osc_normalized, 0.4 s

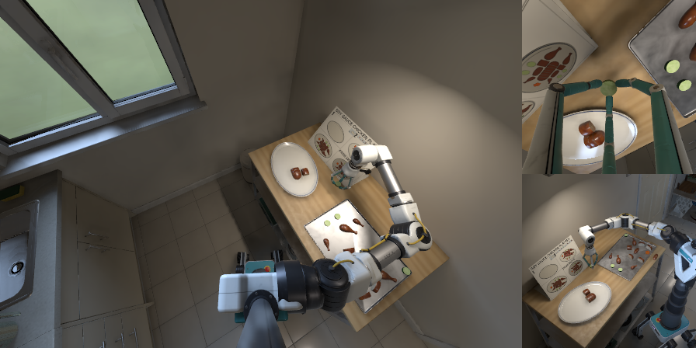R 506 -478 88, -1 3 -100, -70 72 2, 29, tips 0 -22 199, 18 10 199, -17 10 200. Base. Camera 62 -15 1036, 49 -1 -87, -4 -100 -1

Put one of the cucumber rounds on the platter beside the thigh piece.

[0.475, 0.350, 0.001, 0.004, -0.008, 0.141, 0.84, 0.000, 0.000, 0.000, 0.000, 0.000, 0.000, 0.000, 0.000, 0.000, 0.000, 0.000, 0.000]
